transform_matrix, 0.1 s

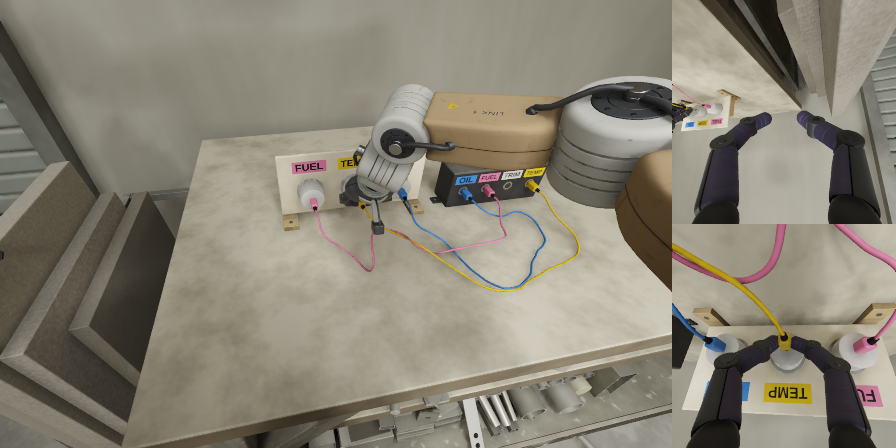R 630 -180 83, 64 -7 -76, 11 99 0, 9, tips 0 -12 145, 0 14 146. L 456 362 209, 71 -27 -65, 35 94 -1, 29, tips 0 23 146, 0 -22 147. Base. Head -11 40. Camera 102 -15 489, 75 -15 -65, -20 -98 0
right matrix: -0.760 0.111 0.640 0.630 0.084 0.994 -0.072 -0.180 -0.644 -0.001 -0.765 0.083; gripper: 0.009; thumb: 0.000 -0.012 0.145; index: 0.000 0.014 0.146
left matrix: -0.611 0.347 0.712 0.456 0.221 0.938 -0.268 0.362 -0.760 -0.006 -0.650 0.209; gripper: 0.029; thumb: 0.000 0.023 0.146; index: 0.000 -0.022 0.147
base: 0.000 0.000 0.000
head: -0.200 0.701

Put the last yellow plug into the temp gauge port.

right matrix: -0.759 0.111 0.641 0.636 0.084 0.994 -0.073 -0.180 -0.645 -0.002 -0.764 0.082; gripper: 0.000; thumb: 0.000 0.002 0.139; index: 0.000 -0.008 0.135
left index: 0.000 -0.023 0.146
